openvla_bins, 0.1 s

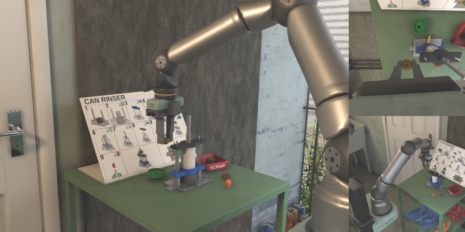R -27 66 1053, -1 98 21, 67 -15 73, 27. Camera 450, 1 -98 -20

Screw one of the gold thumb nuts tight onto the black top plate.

136 121 136 127 125 127 0
